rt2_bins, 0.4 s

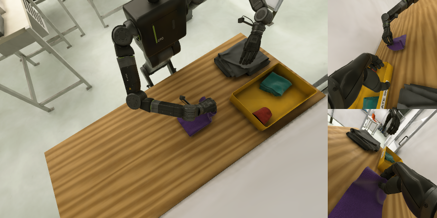R 463 15 895, 1 31 -95, 3 95 31, 0, tips 15 42 123, 22 57 126, 3 55 126, -13 48 122, -28 50 109. L 371 326 1012, 11 -18 -98, -52 83 -21, 52, tips 15 -13 124, 21 -81 125, 4 -81 125, -13 -81 122, -28 -83 110. Base. Camera 711 -333 1786, -41 12 -91, 54 83 -14

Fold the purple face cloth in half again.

0 129 138 112 111 129 128 255 128 128 128 128 128 128 128 128 128 128 128 128 128 128 128 128 128 128 128 128 128 117 128 128 128 128 128 128 128 128 128 128 128 128 128 128 128 128 128 128
